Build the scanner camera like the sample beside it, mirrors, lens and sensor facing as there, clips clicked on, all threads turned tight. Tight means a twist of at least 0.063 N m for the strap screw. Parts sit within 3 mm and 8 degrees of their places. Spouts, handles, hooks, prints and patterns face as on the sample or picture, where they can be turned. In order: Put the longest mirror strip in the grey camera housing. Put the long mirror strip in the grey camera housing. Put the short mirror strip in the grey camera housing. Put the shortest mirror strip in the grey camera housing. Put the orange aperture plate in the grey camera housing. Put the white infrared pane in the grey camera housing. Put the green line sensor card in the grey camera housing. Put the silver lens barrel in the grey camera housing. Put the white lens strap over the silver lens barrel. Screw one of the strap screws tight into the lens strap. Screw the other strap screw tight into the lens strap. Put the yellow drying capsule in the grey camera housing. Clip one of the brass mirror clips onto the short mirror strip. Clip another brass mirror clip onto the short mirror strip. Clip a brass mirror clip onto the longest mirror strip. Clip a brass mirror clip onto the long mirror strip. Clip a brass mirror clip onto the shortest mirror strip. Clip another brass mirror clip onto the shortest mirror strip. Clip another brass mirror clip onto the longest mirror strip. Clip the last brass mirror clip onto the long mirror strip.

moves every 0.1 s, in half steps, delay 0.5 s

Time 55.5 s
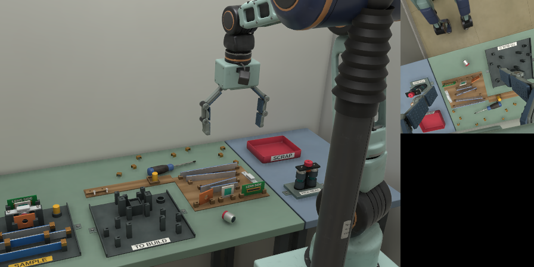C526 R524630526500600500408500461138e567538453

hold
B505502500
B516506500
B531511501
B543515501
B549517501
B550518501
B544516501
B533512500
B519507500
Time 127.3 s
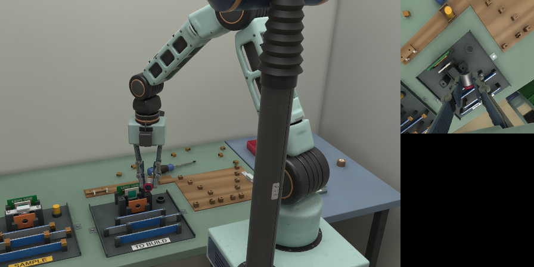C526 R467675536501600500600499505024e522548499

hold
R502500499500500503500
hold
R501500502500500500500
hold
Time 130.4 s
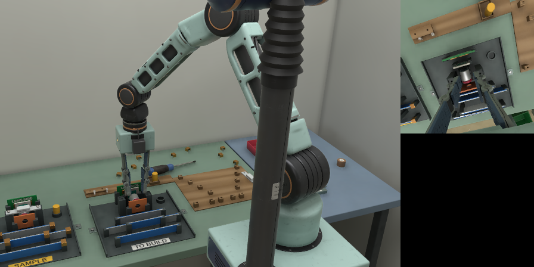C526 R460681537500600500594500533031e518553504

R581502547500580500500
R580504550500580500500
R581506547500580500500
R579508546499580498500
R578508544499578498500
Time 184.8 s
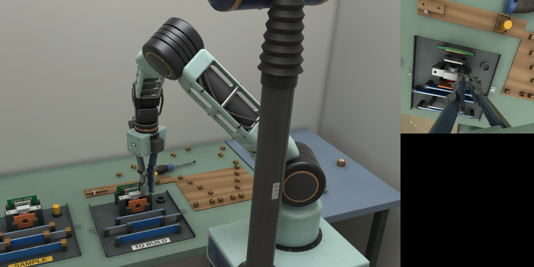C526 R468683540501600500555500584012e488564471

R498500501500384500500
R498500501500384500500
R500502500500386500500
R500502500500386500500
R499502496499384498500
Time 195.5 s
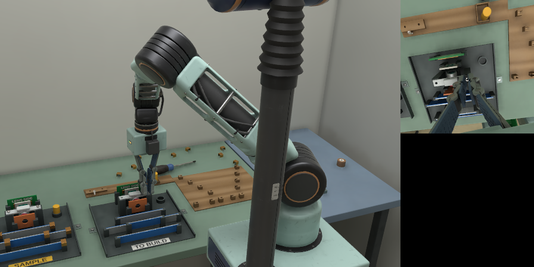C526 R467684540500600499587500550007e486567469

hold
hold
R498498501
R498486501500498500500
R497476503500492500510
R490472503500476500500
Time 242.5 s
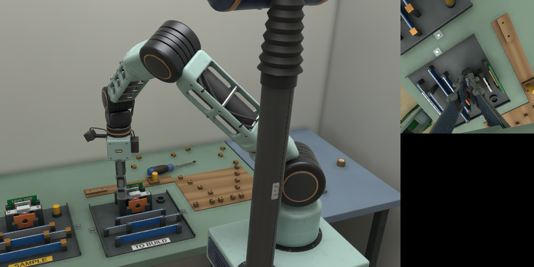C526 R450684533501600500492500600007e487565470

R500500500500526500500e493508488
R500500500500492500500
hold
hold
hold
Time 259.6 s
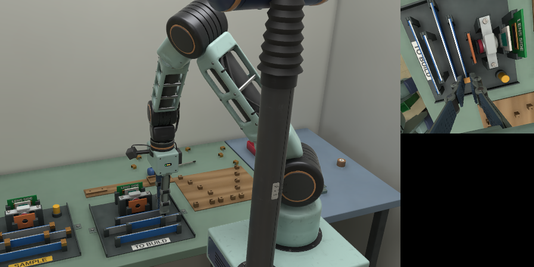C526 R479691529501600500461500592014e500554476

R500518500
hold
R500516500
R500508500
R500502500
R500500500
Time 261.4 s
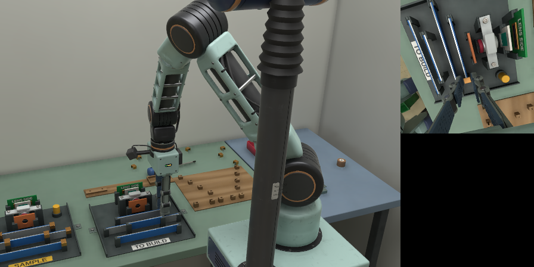C526 R479691529501600500461500592021e500554476

R476476556499492498500
R464488585499488498500
R458498603500486500500
R454506608500486500500
R454510611501486502500e452562571
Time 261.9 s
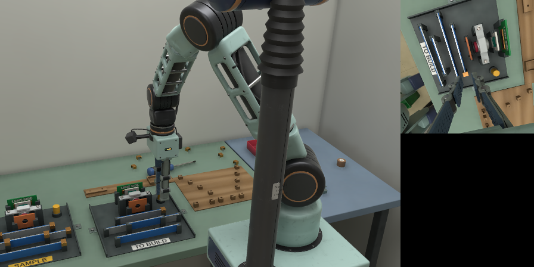C526 R478679531500600500460500592027e506550473

R454516611501484502500
R454518608501484502500
R454522611501486502500
R456524607501486502500
R456526604503486503500
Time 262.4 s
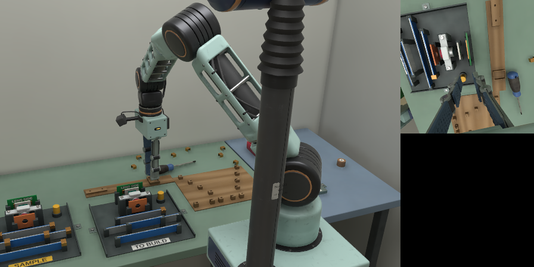C526 R468677556501600499450501587027e497559486

R460526590503488503500
R467524576503490503500
R476522556503492503500
R484520537501494502500
R490514519
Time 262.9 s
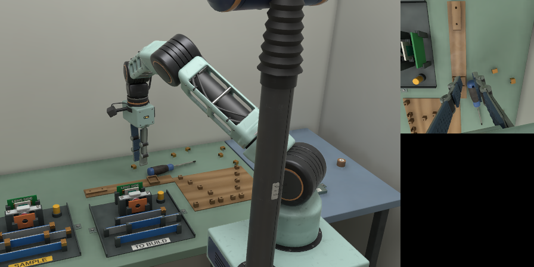C526 R456683585502600499438502579027e489580509

hold
hold
hold
R498500501
hold
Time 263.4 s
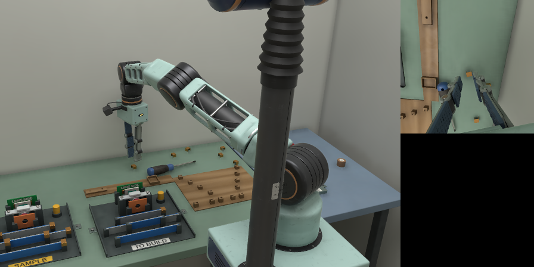C526 R449689601502600499432502574027e491602526

hold
R500512500500506500500
R500522500500510500500
R501528502500510500500
R501526502501506502500
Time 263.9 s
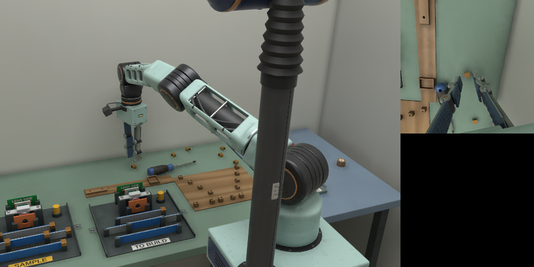C526 R449689601501600500432501574027e491603527

R502522499500504500500
R499514498
R498512501
R500512500
hold
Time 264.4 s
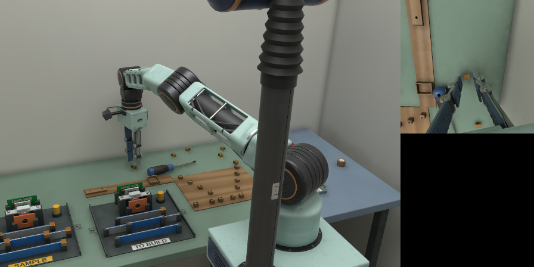C526 R449694602501600500437501578027e491605527

hold
R500500500
R500500500500500500472
hold
hold
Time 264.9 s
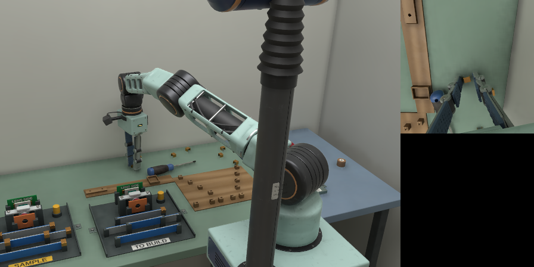C526 R449698601501600500438501578027e490607528

hold
hold
hold
hold
hold
R500486500
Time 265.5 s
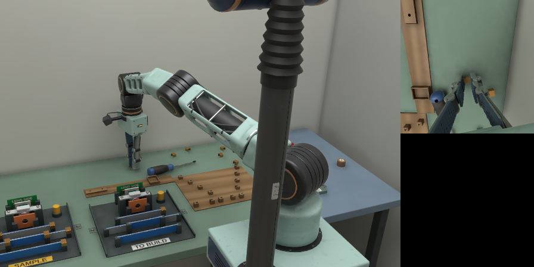C526 R449698601501600500438501578015e490607527

R501470494
R501456476500502500500
R499452452500504500500
R499452423500508500500e476414421
R501454401502510499500e478408407
R501460388500510497500e488412404
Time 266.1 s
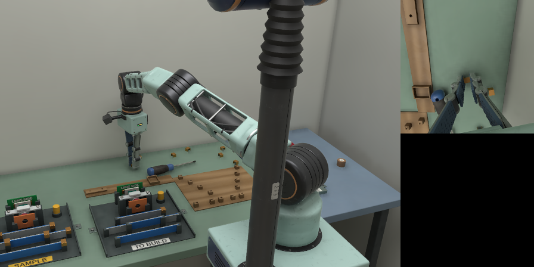C526 R449696601501600500438501578014e490606527

R501466385497510497500e497424409
R501474385499510498500e503434412
R500478383499512498500
R500480381499512498500
R501484382497512497500
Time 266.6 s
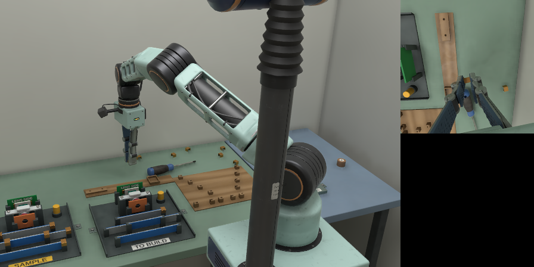C526 R449683582500600501443499582014e486586511

R500492381496510498500
R498498382499510498500
R500508391499510498500
R501518401499510498500e513486440
R500530428497508500500
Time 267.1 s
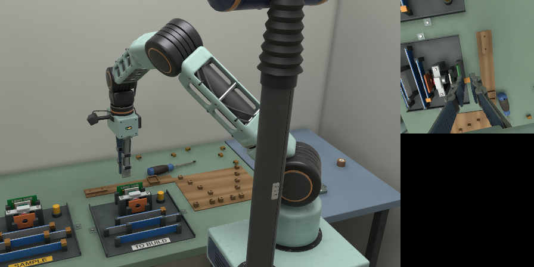C526 R449677551500600501452499587014e488567486

R499540454
R499540480500502500500
R501530494
R500516500
hold
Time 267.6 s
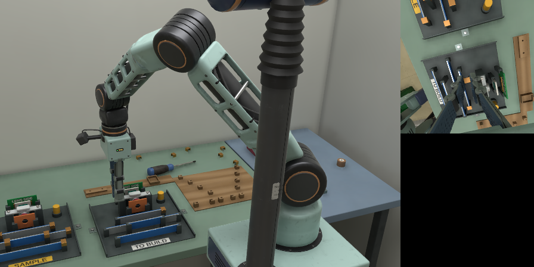C526 R449679521501600500460500592014e494558467

R500500500
hold
hold
R500504500
R500510500
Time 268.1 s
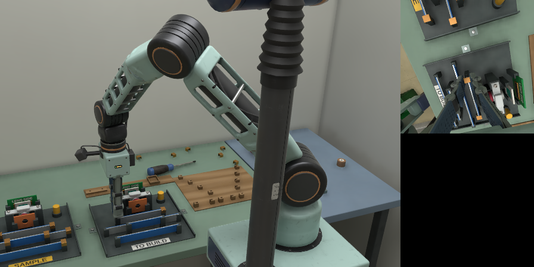C526 R449687517501600500462500592014e491561465

R500512500
R500510500
R500510500
R500510500
R500510500
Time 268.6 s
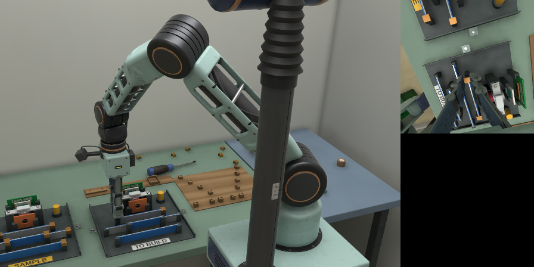C526 R449687517501600500462500592014e491561465

R500510500
R500508500
hold
hold
R500508500
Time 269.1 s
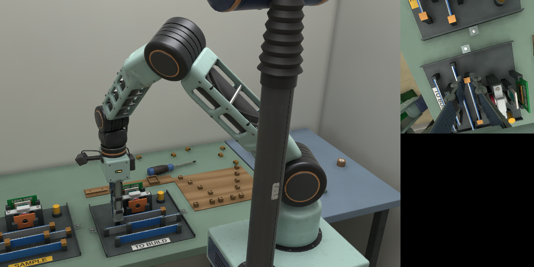C526 R449690517501600500462500592014e490562465

R500514500
R500518500
R500520500499500498500
hold
R500518500
R500510500
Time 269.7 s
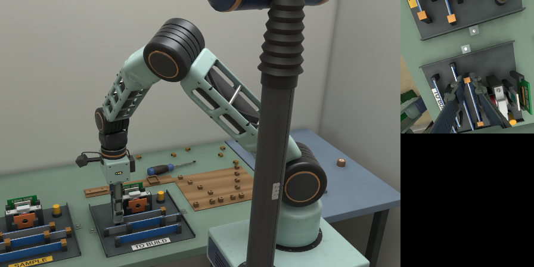C526 R449691517501600500462500592014e489563466

R500502500
R500500500
hold
hold
R500500500500500500510
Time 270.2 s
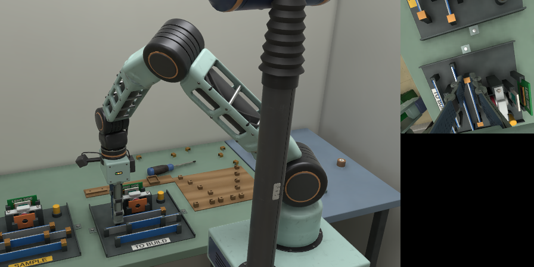C526 R449691517501600500462501592014e489563466

R500500500500500500507
hold
hold
R500490500
R500474500
R500458500
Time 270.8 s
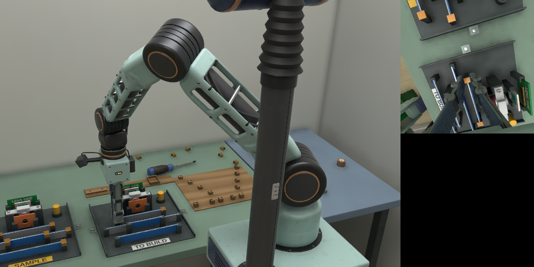C526 R449691517501600500462501592017e489563466

R500450500
R500452510500494500500
R502462527501484502500
R504476551504472502506
R503486576505458503500
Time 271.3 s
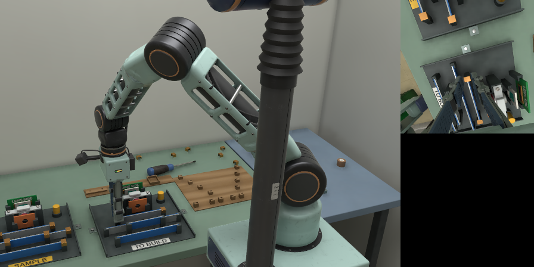C526 R449689517501600500461501592021e490561465

R504494596507446505500
R506498614509438505500
R507504621512434505500e498514569
R507508624514432504500
R507510621514432501500
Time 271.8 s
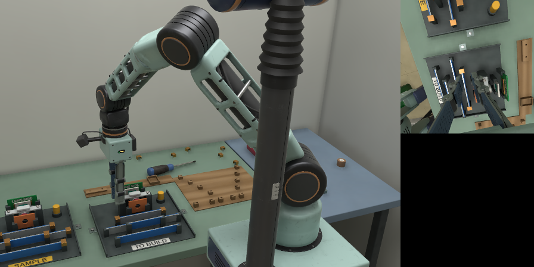C526 R450678523500600501451499587022e496557467

R506512620516432500500
R507516621517432502500
R507518621518432500500
R506518620518434500500
R504520618519434498500
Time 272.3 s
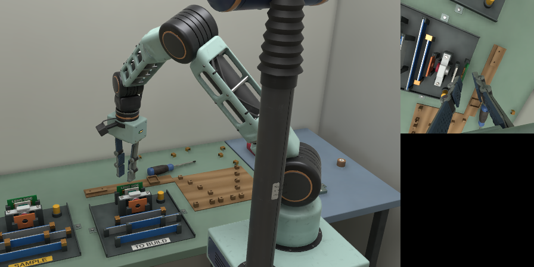C526 R451678553493599508411491546027e496560486

R505520610519440498500
R505520597519446498500
R504518583516454497500
R502518566513464497500
R500516547512474498500
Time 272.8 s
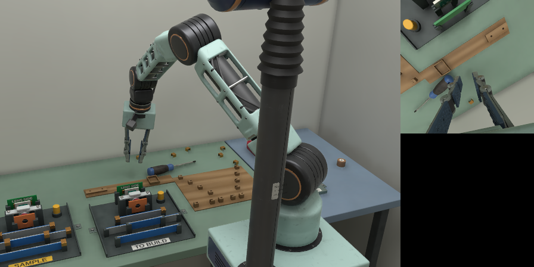C526 R453682586486598516402489482027e499569509

R501516530507484499500
R500512516504490499500
hold
hold
hold
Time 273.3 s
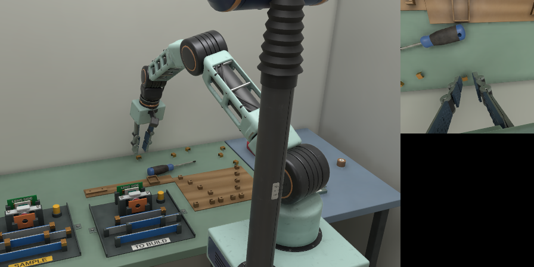C526 R454687611481596521421498439027e504581527

R500500500
R500502500500502500500
R496510501500510500500
R493520501498518501500
R490526500500516500500
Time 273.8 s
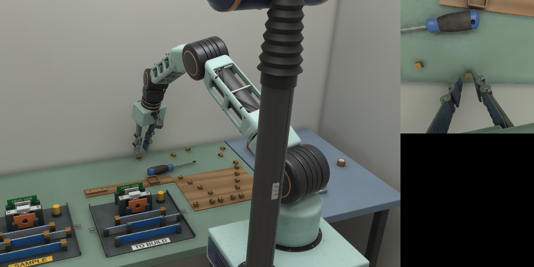C526 R454690616480595523427501432027e505585530

R493524504500510500500
R495518504500506500500
R498514504
R497514503
R497512503
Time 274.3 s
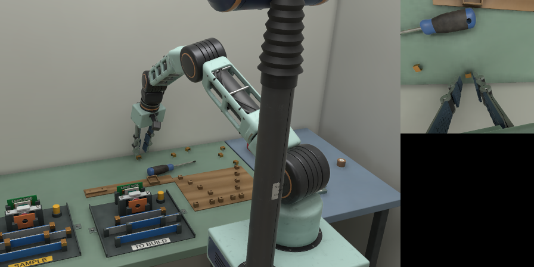C526 R453692616481595524422500437027e503586529

hold
hold
R498502501500500500472
hold
hold
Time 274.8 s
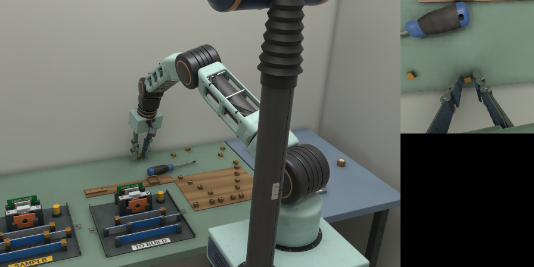C526 R452697617483595525419501441027e501591530

hold
hold
hold
hold
hold
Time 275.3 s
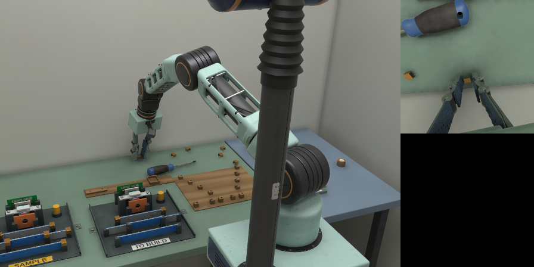C526 R452698617483595525419501441018e501591530

R503484495500498500500
R507466486500494500500
R516454466499484498500
R527456439496474495500e523430468
R538462414495464494500
R545468395495456494500
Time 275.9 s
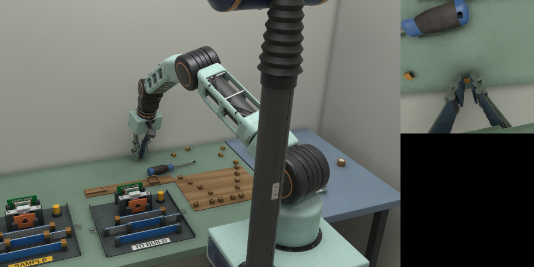C526 R452698617483595525419501441014e501591530

R550476388495452494500
R552482387496450495500
R551488385495450497500
R552492384495450497500
R552496384496448498500
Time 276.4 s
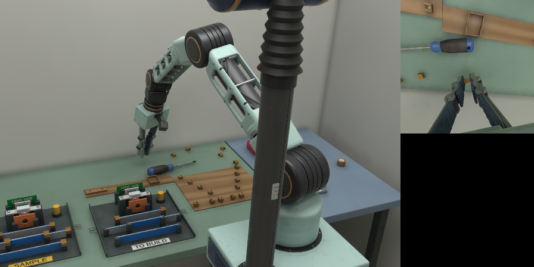C526 R459687601480596519435502424014e507575524

R551498385496450501500
R552502384494450502500
R550506388495450504500
R545510395498454504500
R542512406498460504500
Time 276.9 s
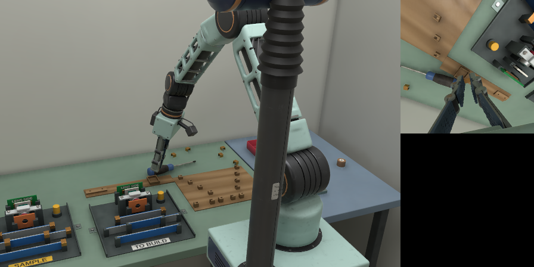C526 R473683570477597507476501403014e524556513

R536514421498466504500
R528516440498472504500
R520518458497482503500
R511518475498490501500
R504512489
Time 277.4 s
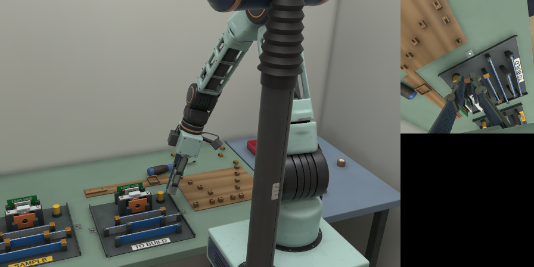C526 R486684540473596494521500402014e539547505

R500504497500498500500
hold
hold
R500502500
R500506500e494502505
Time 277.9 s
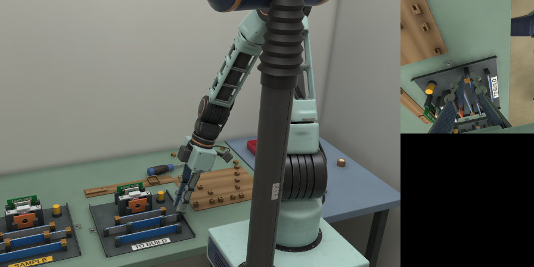C526 R492688527472595488539500408014e545546505

R500510500e493504511
R500512500e497506513
R501512502e499508511
R500510500e498506510
R500510500e498506510
R500510500e498506510
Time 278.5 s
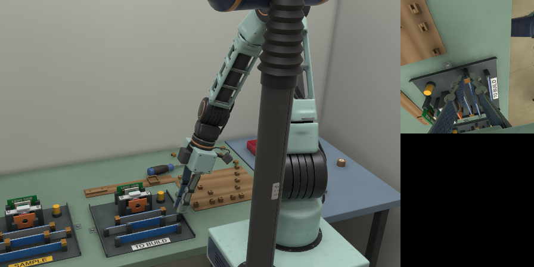C526 R492689527472595488539500408014e544546506

R500510500e498506510
Re499504506
hold
hold
R500508500
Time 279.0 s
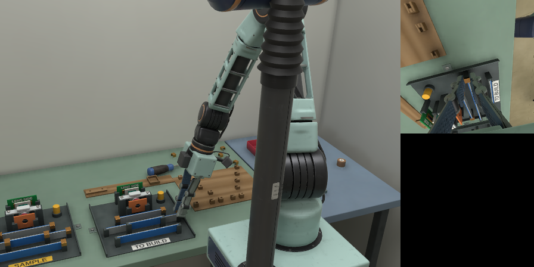C526 R492692527472595488539500408014e544548509

R500512500
R500514500
R500516500500500500500
hold
hold
R502508499
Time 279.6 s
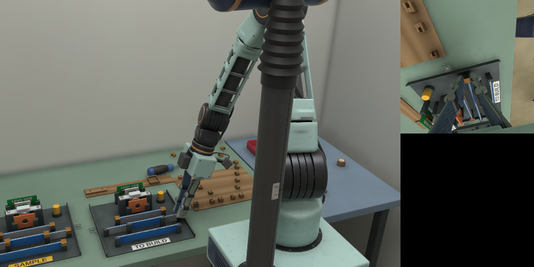C526 R492693527472595488539500408014e544548510

R502502499
R502500499
hold
hold
R502500499500500500510
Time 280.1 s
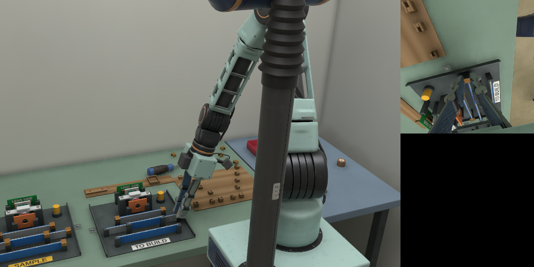C526 R492693527471595488539500408014e544549511

R502500499500500500507
hold
hold
R498492501
R498478501
R502472506499504498500
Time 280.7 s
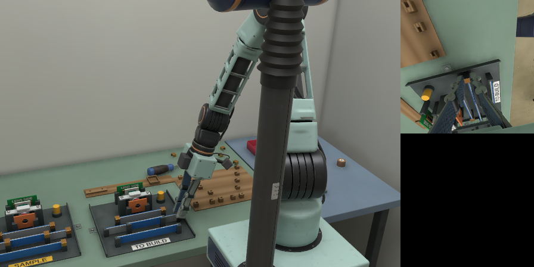C526 R492693527471595488539500408015e544549511

R508478516496514495500
R515484531492528494506
R524488548490542490500
R532490564487554487500
R538490577486566486500
